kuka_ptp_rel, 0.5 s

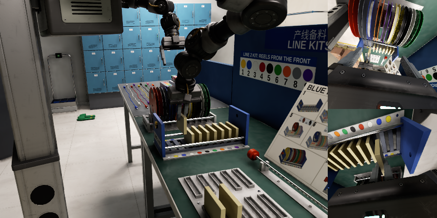R joints 73 21 -117 114 -43 -31 94, 374 -57 124, 8 33 -94, -97 24 0, 10. L joints 92 42 -107 95 -55 23 42, 523 217 292, -12 -48 -87, 97 -24 0, 110. Torso joints 924. Base. Camera -99 -819 413, 45 85 -28, 88 -47 -3

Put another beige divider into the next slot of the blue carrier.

R: PTP_REL {A1 -3.84, A2 -0.77, A3 -0.33, A4 -5.25, A5 3.16, A6 0.11, A7 -5.10}
R: GRIP(0.1)
L: PTP_REL {A1 -0.04, A2 0.14, A3 -0.06, A4 -0.15, A5 0.04, A6 0.15, A7 -0.27}
